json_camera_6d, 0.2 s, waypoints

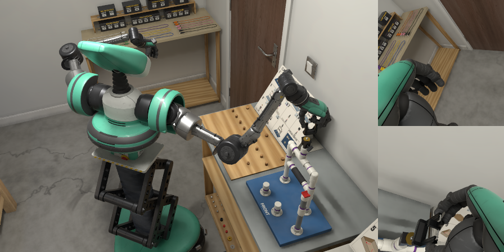R 443 -6 1239, 11 75 66, 99 -6 -10, 40, tips 15 17 124, 24 74 126, 6 70 125, -10 41 62, -21 39 56. L -207 -374 1935, 7 75 66, -41 63 -66, 60, tips 15 -9 124, 21 -84 125, 4 -84 125, -13 -85 122, -28 -87 109. Base. Camera 1298, -7 -75 -66
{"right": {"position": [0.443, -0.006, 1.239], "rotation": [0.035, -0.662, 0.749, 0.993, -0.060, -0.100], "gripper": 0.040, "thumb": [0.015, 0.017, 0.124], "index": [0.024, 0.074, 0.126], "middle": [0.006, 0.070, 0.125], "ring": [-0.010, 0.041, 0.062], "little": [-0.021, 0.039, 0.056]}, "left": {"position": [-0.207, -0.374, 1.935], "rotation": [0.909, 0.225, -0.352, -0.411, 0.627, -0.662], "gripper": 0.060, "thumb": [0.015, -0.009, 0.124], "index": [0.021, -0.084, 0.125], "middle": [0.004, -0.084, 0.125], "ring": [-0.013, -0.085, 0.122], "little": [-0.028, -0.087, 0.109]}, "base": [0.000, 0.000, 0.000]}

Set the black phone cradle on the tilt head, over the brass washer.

{"right": {"position": [0.442, 0.000, 1.244], "rotation": [0.030, -0.663, 0.748, 0.993, -0.063, -0.096], "gripper": 0.023, "thumb": [0.016, 0.023, 0.124], "index": [0.023, 0.068, 0.125], "middle": [0.006, 0.069, 0.125], "ring": [-0.010, 0.041, 0.058], "little": [-0.021, 0.041, 0.054]}, "left": {"position": [-0.206, -0.374, 1.935], "rotation": [0.908, 0.222, -0.354, -0.411, 0.630, -0.659], "gripper": 0.060, "thumb": [0.015, -0.009, 0.124], "index": [0.021, -0.084, 0.125], "middle": [0.004, -0.085, 0.125], "ring": [-0.013, -0.085, 0.122], "little": [-0.028, -0.087, 0.109]}, "base": [0.000, 0.000, 0.000]}
